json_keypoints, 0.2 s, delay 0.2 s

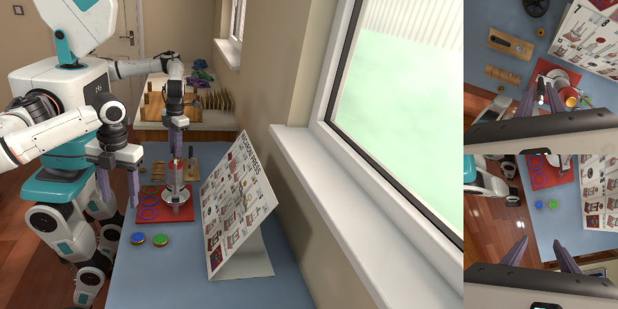R 340 -390 268, 0 0 -100, 98 -19 0, 68. L 417 8 199, 0 0 -100, 64 -77 0, 30. Base. Camera 596 -1013 786, 4 87 -49, 100 1 9
{"right": {"points": [339.2, -389.4, 387.6, 296.6, -381.3, 267.4, 382.7, -398.0, 267.8]}, "left": {"points": [416.3, 7.9, 318.5, 432.8, -11.6, 198.6, 400.6, 27.1, 198.4]}, "base": [0.0, 0.0, 0.000]}

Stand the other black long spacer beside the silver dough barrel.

{"right": {"points": [339.4, -389.4, 387.7, 296.7, -381.3, 267.5, 382.9, -397.9, 267.8]}, "left": {"points": [416.4, 7.9, 324.9, 433.2, -12.2, 205.0, 400.3, 27.5, 204.8]}}
